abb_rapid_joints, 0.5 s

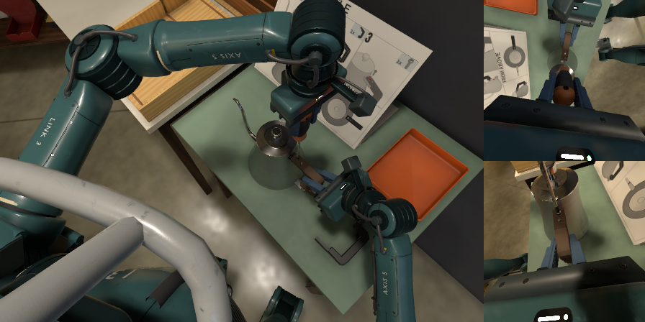R joints 9 23 -16 115 -121 73 -38, 436 -80 122, 32 72 -61, 92 -40 0, 22. L joints 97 7 -83 80 -85 100 -44, 458 -31 305, 0 1 -100, -88 47 0, 31. Torso joints 405. Base. Camera 181 -96 782, 32 26 -91, 42 -90 -11
T_ROB_R: MoveAbsJ [9.0,22.7,-15.9,114.7,-120.6,73.3,-38.3], vmax, fine, tool0;
T_ROB_R: g_MoveTo 21.5;
T_ROB_L: MoveAbsJ [97.3,6.7,-82.5,79.9,-84.6,99.8,-44.0], vmax, fine, tool0;
T_ROB_L: g_MoveTo 31.4;
Set_torso [405.2];
Set_base [0.0,0.0,0.0];

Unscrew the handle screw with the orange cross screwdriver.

T_ROB_R: MoveAbsJ [9.3,22.7,-15.9,114.9,-120.5,73.7,-37.9], vmax, fine, tool0;
T_ROB_R: g_MoveTo 0.0;
T_ROB_L: MoveAbsJ [99.6,7.0,-85.6,80.1,-81.5,97.1,23.2], vmax, fine, tool0;
T_ROB_L: g_MoveTo 0.0;
Set_torso [402.4];
Set_base [-0.1,0.1,0.0];
